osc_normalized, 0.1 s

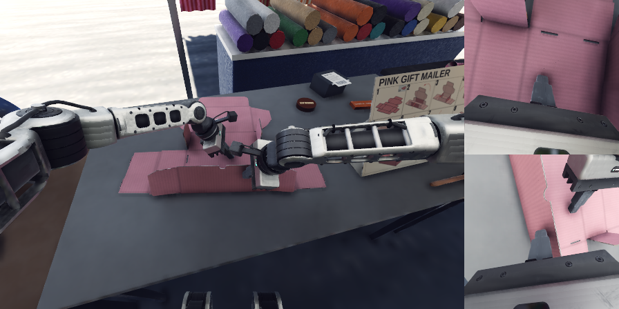R 410 -42 72, 32 34 -89, 94 2 34, 0. L 529 7 18, 2 -49 -87, -100 2 -3, 0. Base. Head 0 50. Camera 115 0 512, 64 0 -77, 0 -100 0

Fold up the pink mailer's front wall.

[-0.101, -0.136, -0.005, -0.028, -0.041, -0.014, 1.00, 0.000, 0.000, 0.000, 0.000, 0.000, 0.000, 1.00, 0.000, 0.000, 0.000, 0.000, 0.000]
